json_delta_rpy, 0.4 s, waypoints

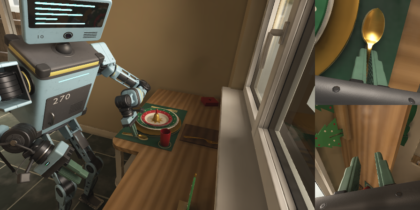R 523 -294 188, 61 37 -70, -60 -37 -71, 26. L 383 186 22, 33 7 -94, 21 -98 0, 6. Base. Camera 933 -565 670, -43 79 -44, 86 50 5

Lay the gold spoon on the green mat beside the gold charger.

{"right": {"position": {"x": -0.1, "y": 0.3, "z": 0.2}, "rotation": {"roll": -0.2, "pitch": 0.0, "yaw": 0.3}}, "left": {"position": {"x": 0.1, "y": 0.1, "z": -1.1}, "rotation": {"roll": 0.2, "pitch": -0.1, "yaw": -0.7}, "grip": 0.17}, "base": {"forward": -0.2, "left": 0.2, "turn_left": 0.0}}
